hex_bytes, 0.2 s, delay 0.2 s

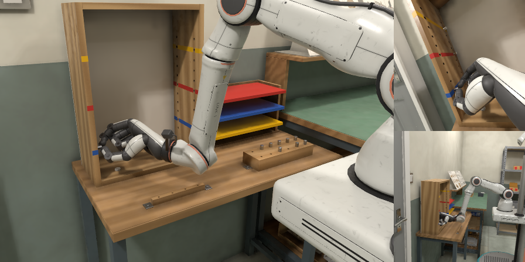R -278 377 869, -93 32 -17, -30 -44 84, 0, tips 24 54 154, 26 80 157, 9 64 89, -15 61 80, -31 59 73. Base. Camera 480, 0 35 94, 100 0 0

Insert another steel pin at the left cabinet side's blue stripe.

8117F4818800800800FFF800800800800800800800800800800800800800800800800800800
